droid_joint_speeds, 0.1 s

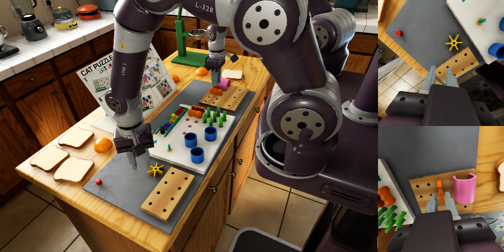R joints 22 56 1 100 0 23 -24, 452 -346 89, -1 0 -100, 3 -100 0, 22. L joints 7 28 34 95 0 23 -57, 429 234 129, 1 0 -100, -77 -64 -1, 27. Torso joints 920. Base. Camera 56 564 640, 41 -66 -63, -87 -48 -6

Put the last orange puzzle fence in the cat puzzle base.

[0.00, 0.28, 0.07, -0.18, 0.00, -0.16, 0.06, 0.76, 0.00, 0.00, 0.00, 0.00, 0.00, 0.00, 0.00, 0.71, 0.000, 0.000, 0.000, 0.00]
